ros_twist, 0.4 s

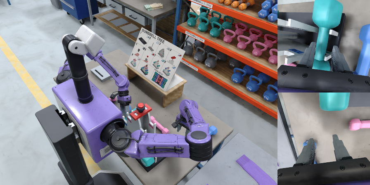R 474 -250 152, 0 0 -100, -16 99 0, 44. L 317 100 110, -30 -48 -82, 0 86 -50, 41. Base. Camera -186 -661 1181, 45 56 -70, 77 -64 -1

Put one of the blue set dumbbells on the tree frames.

right_twist: {linear: {x: 0.000, y: 0.000, z: 0.000}, angular: {x: 0.00, y: 0.00, z: 0.00}}
right_gripper: {position: 0.044}
left_twist: {linear: {x: 0.059, y: 0.181, z: -0.008}, angular: {x: 0.00, y: -0.01, z: 0.00}}
left_gripper: {position: 0.044}
cmd_vel: {linear: {x: 0.000, y: 0.000}, angular: {z: 0.000}}
